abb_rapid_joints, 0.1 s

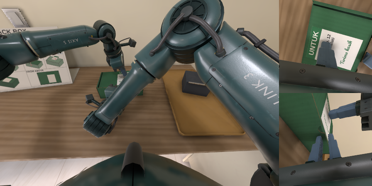R joints 116 -21 -125 103 -126 105 50, 460 46 972, 94 -29 -17, 18 1 98, 14. L joints 103 25 -95 83 -83 74 -28, 559 52 986, 24 -23 -94, -97 -10 -22, 0. Torso joints 327. Base. Camera 112 -4 1260, 73 -3 -68, -5 -100 0
T_ROB_R: MoveAbsJ [116.2,-21.0,-124.9,103.2,-126.3,105.4,49.7], vmax, fine, tool0;
T_ROB_R: g_MoveTo 14.2;
T_ROB_L: MoveAbsJ [103.2,24.9,-94.8,82.5,-82.8,73.7,-27.5], vmax, fine, tool0;
T_ROB_L: g_MoveTo 0.0;
Set_torso [327.0];
Set_base [0.0,0.0,0.0];

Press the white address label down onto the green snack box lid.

T_ROB_R: MoveAbsJ [116.2,-20.9,-125.0,103.0,-126.5,105.2,49.6], vmax, fine, tool0;
T_ROB_L: MoveAbsJ [103.3,26.6,-95.0,87.5,-82.6,73.9,-24.4], vmax, fine, tool0;
Set_base [0.1,0.1,0.0];
